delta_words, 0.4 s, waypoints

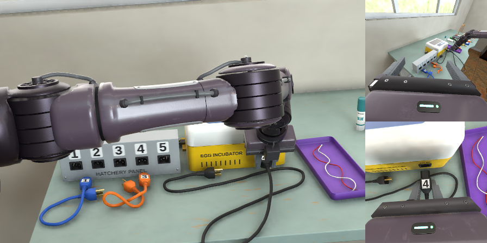R 163 644 1109, -2 89 46, 100 0 5, 26. L -461 342 955, 71 27 65, 68 -1 -74, 110. Camera 686, -3 42 90, 100 6 0

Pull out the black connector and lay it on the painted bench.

R down 4 away 3 tipaway 0 close 26 L right 1 down 2 away 5 tipaway 0
